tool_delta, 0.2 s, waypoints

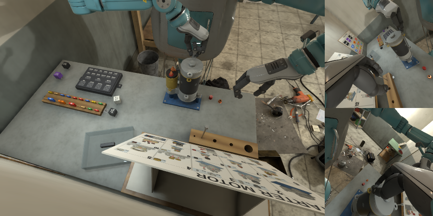R 107 415 496, 1 100 0, 97 -1 -26, 0, tips 15 36 124, 16 59 126, 6 44 71. L 252 406 297, 0 100 0, 100 0 -2, 36, tips 15 -21 124, 24 -72 125, 6 -72 125. Base. Camera 668, -3 85 52, 100 4 0

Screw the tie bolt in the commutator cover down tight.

R500499500499499547500t502508498i502489496m500500498 L500500500500500500501t500500500i500500500m500500500 B500500500
